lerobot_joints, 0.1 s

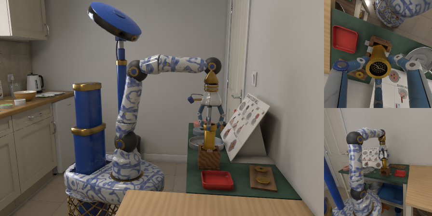R joints -3 5 10 88 -1 88 -87, 439 82 182, 0 0 -100, -17 99 0, 50, tips 0 -32 146, 29 16 146, -30 18 146. Torso joints 368. Base. Camera 716 -934 468, -44 88 -20, 89 45 0
{"j1.pos": -2.9, "j2.pos": 4.8, "j3.pos": 10.1, "j4.pos": 87.6, "j5.pos": -0.8, "j6.pos": 87.9, "j7.pos": -86.6, "grip.pos": 35, "thumb_x.pos": 0.0, "thumb_y.pos": -31.6, "thumb_z.pos": 146.0, "index_x.pos": 29.0, "index_y.pos": 15.8, "index_z.pos": 146.3, "middle_x.pos": -29.6, "middle_y.pos": 18.4, "middle_z.pos": 146.0, "t1.pos": 368.1, "forward.pos": 0.0, "left.pos": 0.0, "turn_left.pos": 0.0}

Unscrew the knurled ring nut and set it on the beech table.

{"j1.pos": -1.7, "j2.pos": 5.4, "j3.pos": 11.5, "j4.pos": 86.6, "j5.pos": -1.3, "j6.pos": 88.4, "j7.pos": -114.3, "grip.pos": 25, "thumb_x.pos": 0.0, "thumb_y.pos": -2.3, "thumb_z.pos": 132.2, "index_x.pos": -8.8, "index_y.pos": -5.1, "index_z.pos": 123.2, "middle_x.pos": 6.9, "middle_y.pos": -3.8, "middle_z.pos": 124.3, "t1.pos": 368.4, "forward.pos": 0.0, "left.pos": 0.0, "turn_left.pos": 0.0}
